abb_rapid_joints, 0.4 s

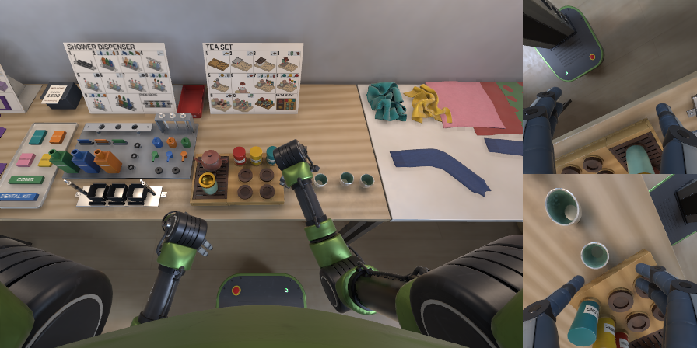R joints -21 3 102 -29 -78 -132, 515 -112 904, -1 1 -100, -88 47 1, 71, tips 0 -45 146, 12 44 147, -12 44 147. L joints -17 -34 134 -37 -87 -111, 282 230 917, 0 0 -100, 58 82 -1, 126, tips 0 75 145, 12 -74 146, -12 -74 146. Torso joints 707. Base. Head 0 62. Camera 96 0 1694, 47 0 -88, 0 -100 0
T_ROB_R: MoveAbsJ [-20.8,3.0,101.8,-29.4,-77.8,-131.8], vmax, fine, tool0;
T_ROB_R: g_MoveTo 71.5;
T_ROB_R: Set_thumb [0.0,-44.9,145.6];
T_ROB_R: Set_index [11.5,43.6,146.5];
T_ROB_R: Set_middle [-11.5,43.8,146.9];
T_ROB_L: MoveAbsJ [-16.8,-33.5,134.0,-37.4,-86.6,-110.8], vmax, fine, tool0;
T_ROB_L: g_MoveTo 126.1;
T_ROB_L: Set_thumb [0.0,75.4,145.3];
T_ROB_L: Set_index [11.5,-74.2,146.4];
T_ROB_L: Set_middle [-11.5,-74.2,146.4];
Set_torso [707.4];
Set_base [0.0,0.0,0.0];
Set_head [-0.1,62.0];

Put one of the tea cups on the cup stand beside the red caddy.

T_ROB_R: MoveAbsJ [-15.6,2.4,99.2,-25.3,-69.9,-139.9], vmax, fine, tool0;
T_ROB_R: g_MoveTo 71.4;
T_ROB_R: Set_thumb [0.0,-44.8,145.6];
T_ROB_R: Set_index [11.5,43.9,146.5];
T_ROB_R: Set_middle [-11.5,43.8,147.1];
T_ROB_L: Set_thumb [0.0,76.1,145.1];
T_ROB_L: Set_index [11.5,-74.2,146.5];
T_ROB_L: Set_middle [-11.5,-74.2,146.5];
Set_base [-0.2,-0.1,0.0];
Set_head [-0.1,61.9];
